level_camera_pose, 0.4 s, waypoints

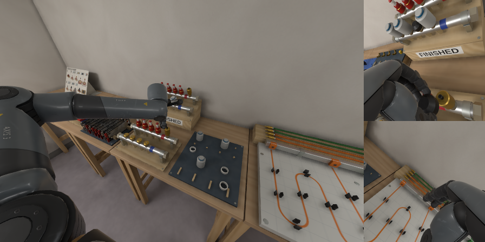R 470 172 101, 0 100 -1, 37 1 93, 96, tips 17 -13 122, 29 106 123, 6 107 125, -18 107 121. L -99 388 517, 3 100 -8, 28 -8 -96, 29, tips 16 -23 123, 26 -69 125, 6 -69 124, -14 -43 56. Base. Head 22 36. Camera 575, 0 58 81, 100 0 0
R617543275500600499537501593096t500500500i500500500m500500500r500500500 L475597379503600492528492404029t500500500i500500500m500500500r500500500 B500500500 E500500

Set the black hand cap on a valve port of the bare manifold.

R617543275500600499538501593096 L447602374504600492549492413015t502486497i499509498m500506498r500501501
